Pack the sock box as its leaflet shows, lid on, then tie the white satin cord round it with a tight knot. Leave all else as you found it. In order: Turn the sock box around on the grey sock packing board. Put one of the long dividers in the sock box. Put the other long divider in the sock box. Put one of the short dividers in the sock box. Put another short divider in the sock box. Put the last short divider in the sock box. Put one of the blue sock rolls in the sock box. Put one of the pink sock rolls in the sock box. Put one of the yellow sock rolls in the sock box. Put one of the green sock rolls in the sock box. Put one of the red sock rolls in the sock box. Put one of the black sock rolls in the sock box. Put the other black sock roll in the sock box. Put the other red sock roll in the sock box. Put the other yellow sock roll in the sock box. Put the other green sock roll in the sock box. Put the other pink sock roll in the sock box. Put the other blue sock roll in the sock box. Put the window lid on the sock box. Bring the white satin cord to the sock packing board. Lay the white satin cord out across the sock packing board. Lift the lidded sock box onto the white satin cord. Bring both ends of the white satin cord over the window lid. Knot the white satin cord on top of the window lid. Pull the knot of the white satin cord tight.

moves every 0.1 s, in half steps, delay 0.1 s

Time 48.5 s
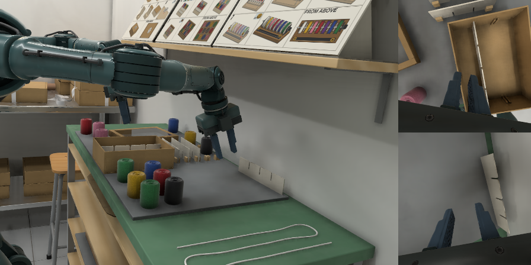C513 R530575495531593517584464541034e477517419 L452563531523597510503509400013e386512579

R580510511504492489500e505508546 L476500544503534514500
R557508509504494491500 L477502539502534512500
R536504507502498491500 L480500534500534510500
R517500503 L482498532498536511500
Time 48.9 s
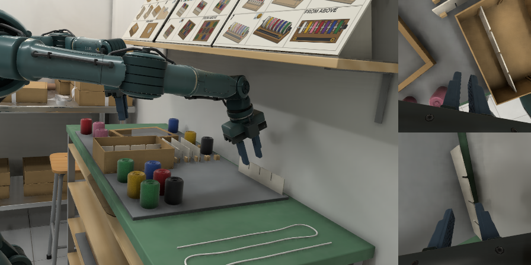C513 R547578497535592520580460545034e478519429 L447563540516598508477511403013e380511584

L482500532498536511500
R500500502 L484502532500536510500
L484502532500536510500
L482504532498534511500
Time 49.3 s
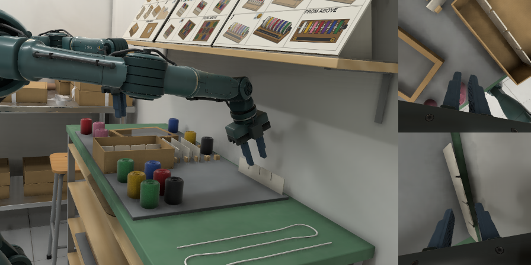C513 R549578498537591521579458545034e478519430 L443563547510599503451508413013e376512588

L482506530498534511500
L482508530498534509500
L483510528498534509500
L488508523499526506500
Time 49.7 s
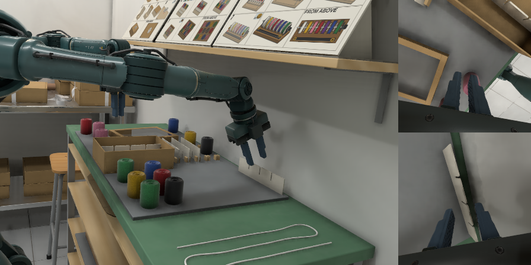C513 R549578498537591521579458545034e478519431 L439564554502600500428502431013e371513591

L493506514501516504500
L497504505500508502500
hold
L500500500
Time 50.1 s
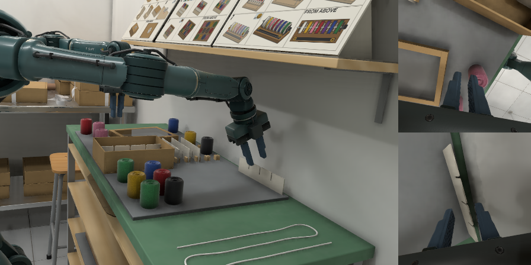C513 R549578498537591521579458545034e478519431 L438565557500600500421500439013e371513591

hold
R500500500500498500497
R500506500500496500500
R502514502500496500500
R505522505500496500500
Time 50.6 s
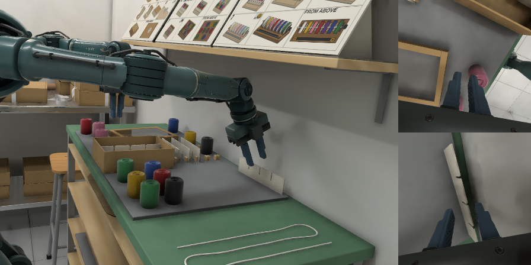C513 R549579498536591522578458546032e478520431 L438565557500600500421500439013e371513591

R509528506500496500500
R511532506
R512532508
R509524506
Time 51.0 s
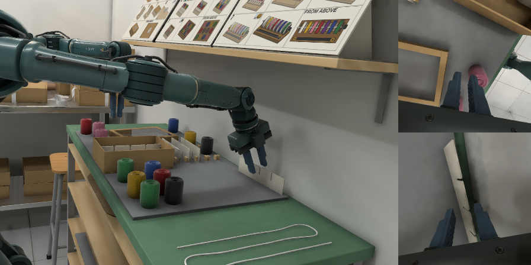C513 R551585499536591522577458548031e478522434 L438565557500600500421500439013e371513591

R507518505
R506510501
hold
R500500500
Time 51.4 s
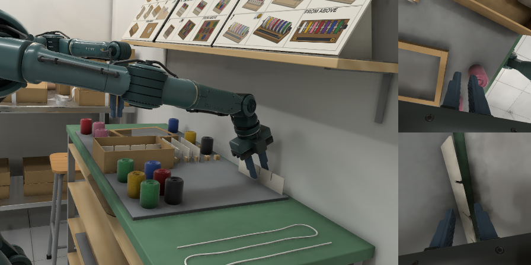C513 R552588500536591522577458548031e478524438 L438565557500600500421500439013e371513591

R498500500500500500469
hold
hold
hold
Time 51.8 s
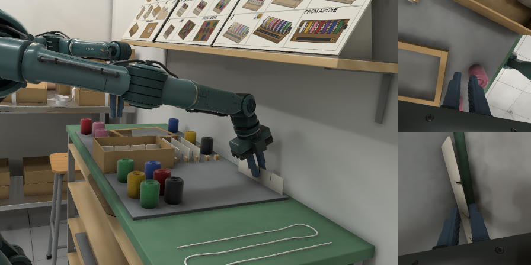C513 R552588500536591522577458548007e478525437 L438565557500600500421500439013e371513591

hold
hold
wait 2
R500486498
R498472498
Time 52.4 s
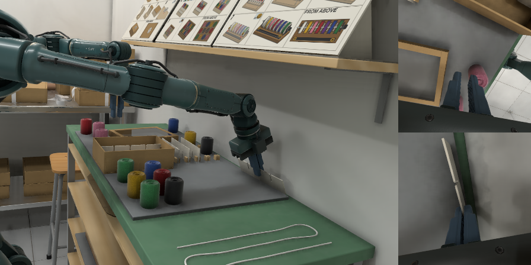C513 R552588500536591522577458548001e478524437 L438565557500600500421500439013e371513591

R495456497
R493452497502500498500
R494460499504498489500
R489472504508494480500
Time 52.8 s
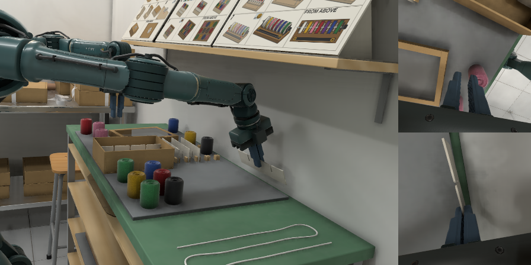C513 R551580499537590523577457547001e478521434 L438565557500600500421500439013e371513591

R473476507506486476500
R457470509499478476500
R443464511494474479500
R433464511490472482500
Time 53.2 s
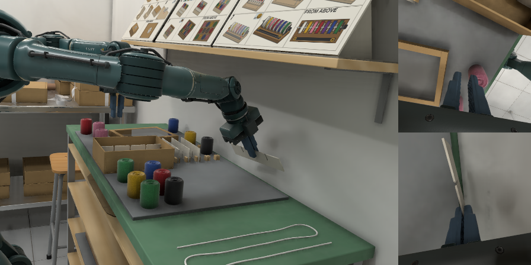C513 R545573501549582530561443555001e477517419 L438565557500600500421500439013e371513591

R431462512486470482500
R429462512482470483500
R427466512479470488500
R427472510476472493500
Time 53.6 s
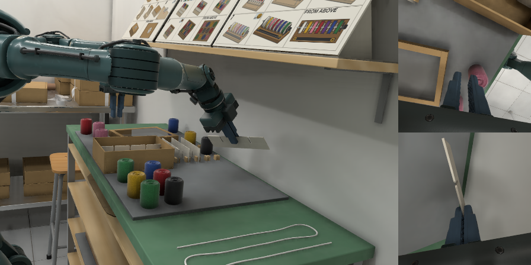C513 R530564504553578533539443572001e476513413 L438565557500600500421500439013e371513591

R426482509474472501500
R426492509473474507500
R429500510474476511500
R430504508474476513500
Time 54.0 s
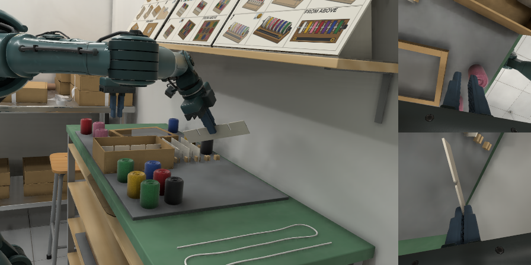C513 R514561505546584528524458588001e476510416 L438565557500600500421500439013e371513591

R430504508474474515500e503478526
R432502507477472517500e503480524 Le500492502
R430502508479472518500
R430504508481472518500
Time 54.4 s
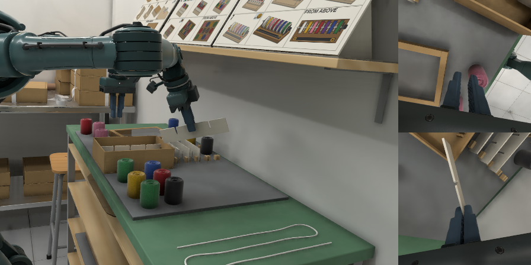C513 R499561507532593519509477597001e477507421 L438565557500600500421500439013e371512591

R430504508481472518500 L500502500
R432500507483472520500
R430500508483470520500
R430502508485470517500
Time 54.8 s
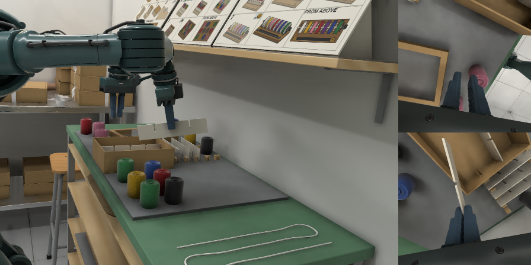C513 R484562508515598512491490599001e478506426 L438565557500600500421500439013e371512591

R426504509487468515500
R426510509488466513500
R434524507489466508500
R448536504493470505500
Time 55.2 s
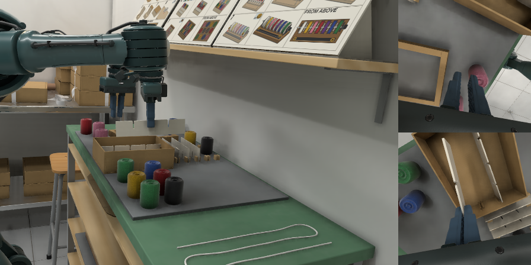C513 R469563510504600504467498594001e478506433 L438565557500600500421500439013e371512591

R464532503495478505500
R480522502496486503500
R492510502
R498504500
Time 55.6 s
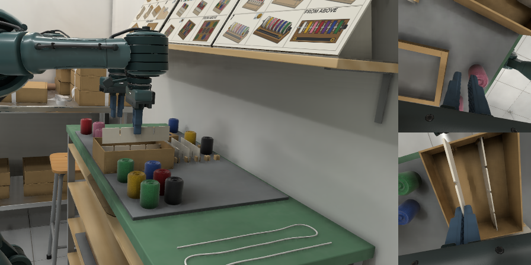C513 R462569510501600500455500589001e478508436 L438565557500600500421500439013e371512591

hold
R500500500
hold
R498500502499498504500
R499500504495498507500
R499504504495498507500
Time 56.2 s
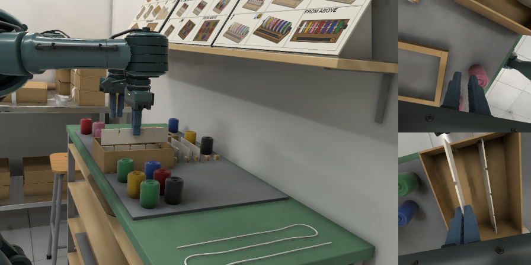C513 R462570511499600500453500588001e478509437 L438565557500600500421500439013e371512591

R498506502497498505500
R498508500
R500508500
R502506502
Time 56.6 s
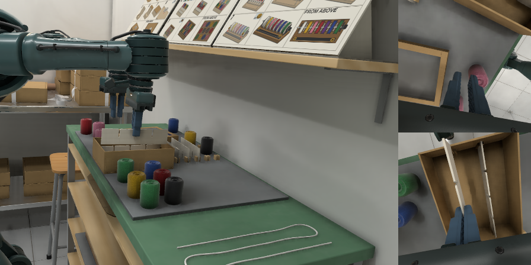C513 R461571511496600498452500588001e478510438 L438565557500600500421500439013e371512591

R505502503
hold
R504502501
R502504502502500498500
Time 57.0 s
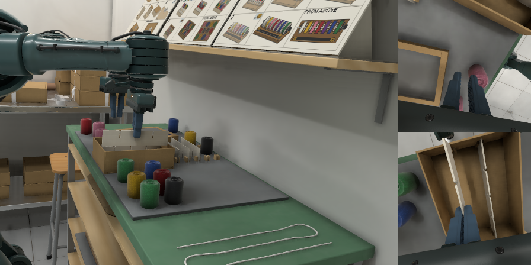C513 R462571511496600497452500588001e478510438 L438565557500600500421500439013e371512591

R500506500503500495500e500494498
R500506500503500495500
R500506500503500495500
R500510498501500496500
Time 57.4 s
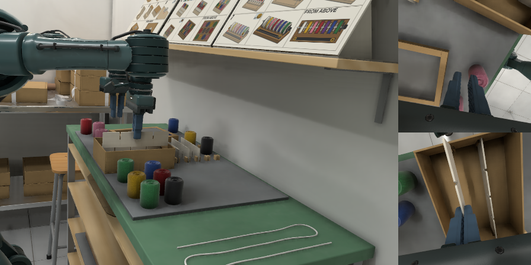C513 R462573512499600499452500588001e478510438 L438565557500600500421500439013e371512591

R500512498
R500510500
R498510500
R498510500
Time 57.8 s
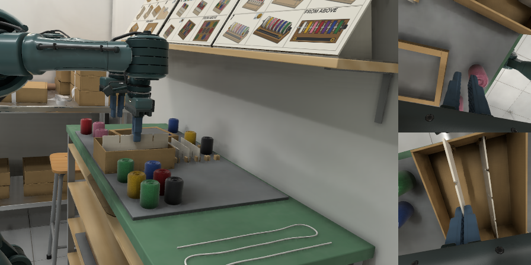C513 R462575511500600500452500588001e478510438 L438565557500600500421500439013e371512591

R500510500
R500510500
R500508500
R500508500
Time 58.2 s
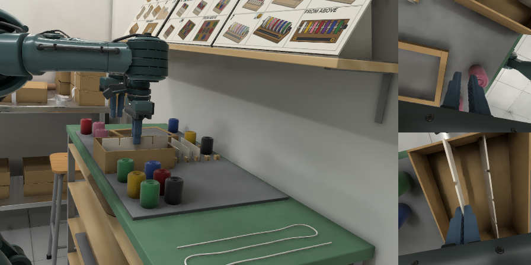C513 R462577511500600500452500588001e478512438 L438565557500600500421500439013e371512591

R500510500
R500512500
R500510500
R500510500
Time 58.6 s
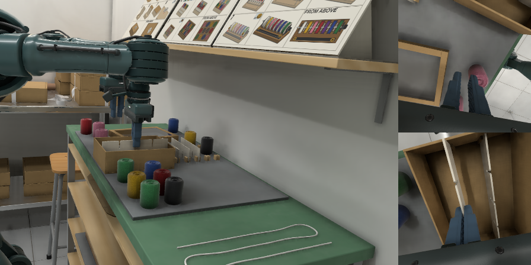C513 R462579511500600500452500588001e478513438 L438565557500600500421500439013e371512591

R500512500
R500512500
R500512500
R502512500
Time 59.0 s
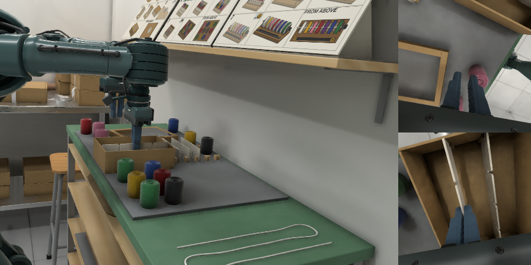C513 R462581511500600500452500588001e478514438 L438565557500600500421500439013e371512591

R502512500
R500510500
R500510500
R500512500
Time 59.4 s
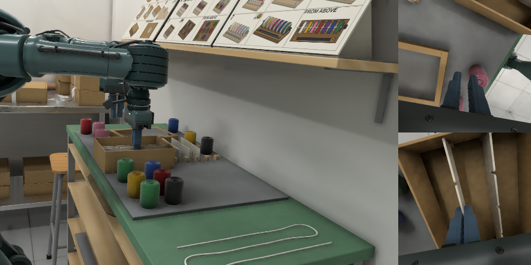C513 R462584511500600500452500588001e478515438 L438565557500600500421500439013e371512591

R500512500
R500512500
R500508500
hold
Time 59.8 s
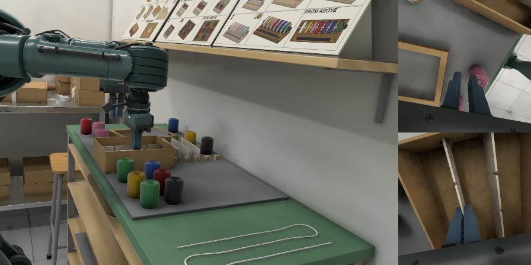C513 R462586511500600500452500588001e478516439 L438565557500600500421500439013e371512591

R500500500
hold
hold
hold
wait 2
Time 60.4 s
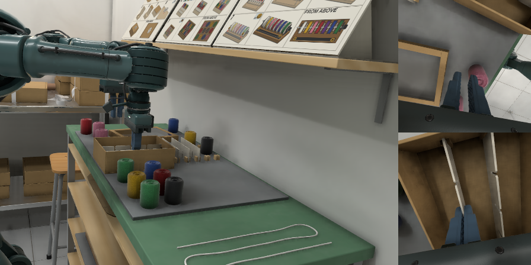C513 R462586511500600500452500588001e478516439 L438565557500600500421500439013e371512591

R500500500502500498514
R500500500502500498511
hold
hold
hold
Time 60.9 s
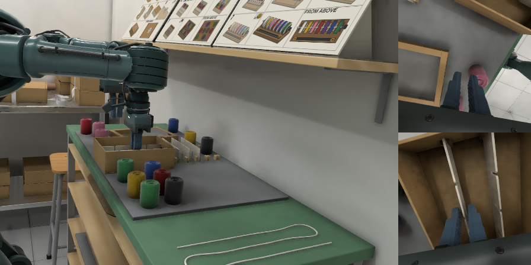C513 R462586511501600500452500588012e478516439 L438565557500600500421500439013e371512591

hold
R500488500 L496500509
R500472500 L490500520
R502450502500502500500 L479500539
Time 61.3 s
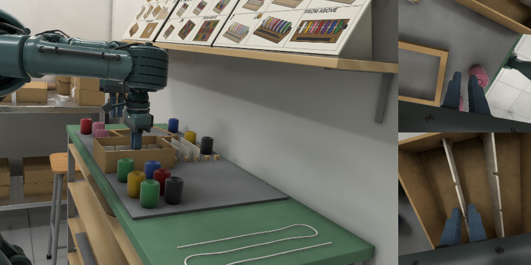C513 R462584511501600500452500588012e478515438 L437565558500600500421500439013e369512592

R505438507500508500500 L472500553
R511450514500520500500 L467500560
R514474520500530502503 L469500559
R519488523500536500500 L476500545
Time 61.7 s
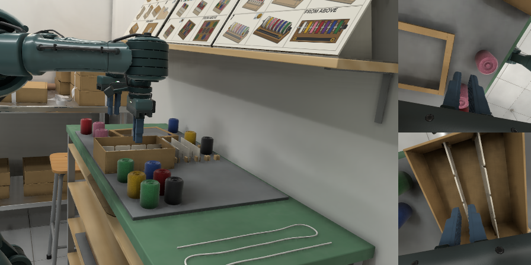C513 R463574513501600500459500591012e478511439 L432565568500600500421500439013e362513595

R523492526500536500508 L485500527
R524494528502536498500 L492500512
R524498528503536495505
R526500527503536495500
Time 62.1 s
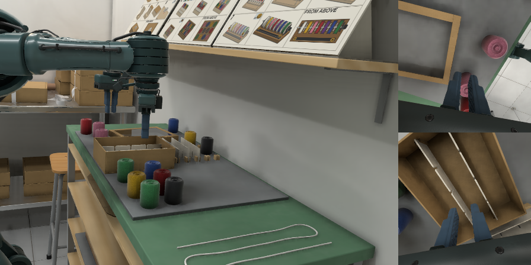C513 R468572519502600501488499599025e478510444 L428565575500600500421500439013e357513597

R526500527505536495505
R524500528507536493500
R526500527507536493504
R526498527507536495500
